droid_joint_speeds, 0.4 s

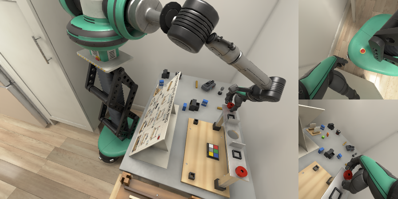R joints 65 114 -105 70 -22 63 73, 160 -677 1016, 1 -1 -100, 84 54 0, 35, tips 15 22 124, 23 72 125, 7 72 125, -10 40 66, -22 39 60. L joints 0 8 -5 20 33 -26 -38, 71 270 516, -64 5 -76, -74 23 64, 96, tips 15 12 123, 21 -106 124, 4 -106 125, -13 -107 122, -28 -104 102. Torso joints 411. Base. Camera -420 -652 1484, 54 44 -72, 65 -76 3

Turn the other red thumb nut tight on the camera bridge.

[-0.06, -0.48, 0.10, -0.65, -0.28, 0.86, -0.89, 0.74, 0.000, 0.009, 0.000, 0.000, -0.012, -0.001, 0.000, -0.012, 0.000, 0.000, 0.000, 0.000, 0.000, 0.000, 0.000, 0.00, 0.00, 0.00, 0.00, 0.00, 0.00, 0.00, 0.00, 0.000, 0.000, 0.000, 0.000, 0.000, 0.000, 0.000, 0.000, 0.000, 0.000, 0.000, 0.000, 0.000, 0.000, 0.000, 0.000, 0.000, 0.000, 0.000]
